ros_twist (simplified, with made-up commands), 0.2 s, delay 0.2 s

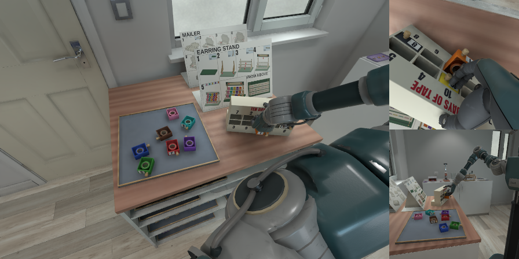R 218 -634 951, 54 -80 -27, -15 22 -96, 53, tips 15 11 125, 24 79 125, 7 79 125, -10 40 66, -21 39 59. Base. Head -50 48. Camera 99 -63 1421, 43 -51 -74, -77 -64 0

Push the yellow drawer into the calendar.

twist: {linear: {x: -0.015, y: 0.019, z: 0.039}, angular: {x: 0.25, y: 0.14, z: 0.03}}
gripper: {position: 0.038}
thumb: {thumb_x: 0.000, thumb_y: 0.000, thumb_z: 0.000}
index: {index_x: 0.000, index_y: 0.000, index_z: 0.000}
middle: {middle_x: 0.001, middle_y: 0.005, middle_z: 0.000}
ring: {ring_x: 0.000, ring_y: 0.000, ring_z: 0.000}
little: {little_x: 0.000, little_y: 0.000, little_z: 0.000}
cmd_vel: {linear: {x: 0.001, y: -0.002}, angular: {z: 0.01}}
head: {pan: 0.00, tilt: 0.00}
